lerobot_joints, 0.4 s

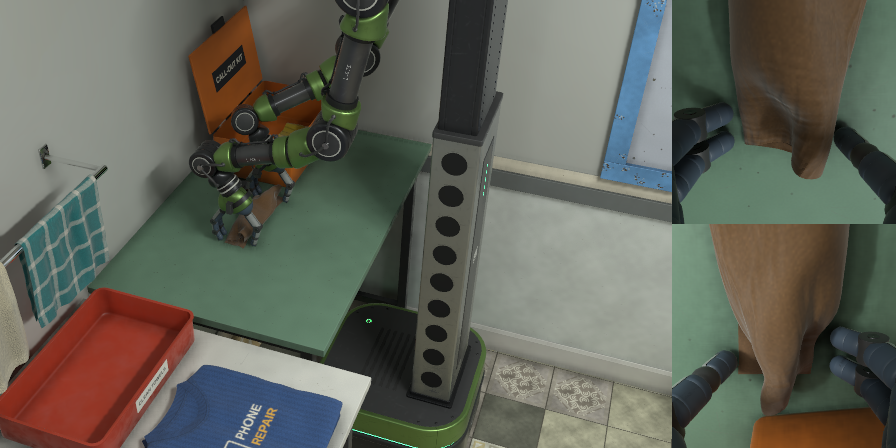R joints -34 19 50 21 -102 33, 399 41 17, 2 0 -100, 100 0 2, 68, tips 0 -44 146, 12 41 147, -12 41 147. L joints 4 5 69 -3 -113 -4, 404 249 17, 2 0 -100, -100 0 -2, 73, tips 0 46 146, 12 -44 147, -12 -44 147. Torso joints 799. Base. Camera -427 1826 1401, 27 -75 -60, -94 -34 1
{"right_j1.pos": -34.2, "right_j2.pos": 19.1, "right_j3.pos": 50.1, "right_j4.pos": 21.3, "right_j5.pos": -101.9, "right_j6.pos": 32.7, "right_grip.pos": 54, "right_thumb_x.pos": 0.0, "right_thumb_y.pos": -43.6, "right_thumb_z.pos": 145.6, "right_index_x.pos": 11.5, "right_index_y.pos": 41.4, "right_index_z.pos": 146.6, "right_middle_x.pos": -11.5, "right_middle_y.pos": 41.4, "right_middle_z.pos": 146.6, "left_j1.pos": 4.1, "left_j2.pos": 5.0, "left_j3.pos": 69.5, "left_j4.pos": -2.8, "left_j5.pos": -113.0, "left_j6.pos": -4.3, "left_grip.pos": 58, "left_thumb_x.pos": 0.0, "left_thumb_y.pos": 46.0, "left_thumb_z.pos": 145.5, "left_index_x.pos": 11.5, "left_index_y.pos": -44.5, "left_index_z.pos": 146.6, "left_middle_x.pos": -11.5, "left_middle_y.pos": -44.2, "left_middle_z.pos": 146.6, "t1.pos": 799.1, "forward.pos": 0.0, "left.pos": 0.0, "turn_left.pos": 0.0}

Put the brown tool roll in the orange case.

{"right_j1.pos": -34.2, "right_j2.pos": 19.7, "right_j3.pos": 48.8, "right_j4.pos": 21.3, "right_j5.pos": -101.7, "right_j6.pos": 32.4, "right_grip.pos": 18, "right_thumb_x.pos": 0.0, "right_thumb_y.pos": -14.6, "right_thumb_z.pos": 139.6, "right_index_x.pos": 11.5, "right_index_y.pos": 19.8, "right_index_z.pos": 143.6, "right_middle_x.pos": -11.5, "right_middle_y.pos": 19.8, "right_middle_z.pos": 143.6, "left_j1.pos": 4.2, "left_j2.pos": 5.3, "left_j3.pos": 68.8, "left_j4.pos": -2.7, "left_j5.pos": -113.0, "left_j6.pos": -4.4, "left_grip.pos": 49, "left_thumb_x.pos": 0.0, "left_thumb_y.pos": 40.7, "left_thumb_z.pos": 145.5, "left_index_x.pos": 11.5, "left_index_y.pos": -39.2, "left_index_z.pos": 146.6, "left_middle_x.pos": -11.5, "left_middle_y.pos": -38.4, "left_middle_z.pos": 146.6, "t1.pos": 798.9, "forward.pos": 0.2, "left.pos": 0.0, "turn_left.pos": 0.0}
